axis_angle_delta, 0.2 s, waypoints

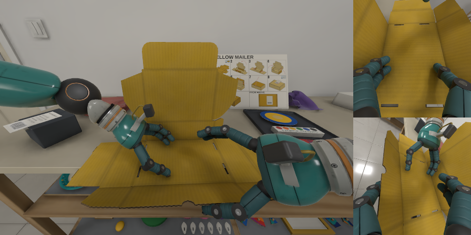R 357 -61 868, 42 76 -50, 82 -7 57, 114, tips 0 -68 145, 12 63 147, -12 63 147. L 438 27 822, 5 -71 -70, -100 0 -7, 90, tips 0 54 146, 12 -53 147, -12 -53 147. Base. Head 0 28. Camera 198 0 1060, 88 0 -47, 0 -100 0

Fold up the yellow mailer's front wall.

right position: 2.6 0.2 -0.7; rotation: 0.05 0.96 -0.26 25.2; gripper: 9.6; thumb: 0.0 0.8 0.2; index: 0.0 0.0 0.0; middle: 0.0 0.0 0.0
left position: -0.2 0.0 -1.1; rotation: 0.69 0.29 -0.66 0.8; gripper: 9.0; thumb: 0.0 0.0 0.0; index: 0.0 0.0 0.0; middle: 0.0 0.0 0.1
base: 0.0 0.0 0.0
head: -0.7 -0.4
